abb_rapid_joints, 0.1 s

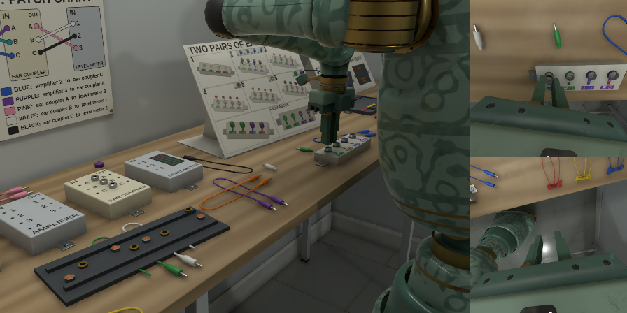R joints 125 100 -104 134 138 -124 63, 308 -415 193, 1 1 -100, 26 -97 -1, 25. L joints 99 15 -109 117 107 -87 129, 352 24 57, 0 1 -100, 0 -100 -1, 14. Torso joints 286. Base. Camera -366 832 405, 76 -55 -35, -59 -81 0
T_ROB_R: MoveAbsJ [124.6,100.3,-104.2,134.0,137.8,-124.1,63.0], vmax, fine, tool0;
T_ROB_R: g_MoveTo 24.6;
T_ROB_L: MoveAbsJ [99.4,14.6,-109.3,116.6,106.9,-87.4,128.9], vmax, fine, tool0;
T_ROB_L: g_MoveTo 13.5;
Set_torso [286.0];
Set_base [0.0,0.0,0.0];

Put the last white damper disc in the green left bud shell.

T_ROB_R: MoveAbsJ [124.6,100.3,-104.3,134.0,137.8,-124.1,63.0], vmax, fine, tool0;
T_ROB_L: MoveAbsJ [98.7,14.6,-109.6,116.4,105.7,-87.1,128.7], vmax, fine, tool0;
T_ROB_L: g_MoveTo 12.4;
Set_base [0.0,0.1,0.0];
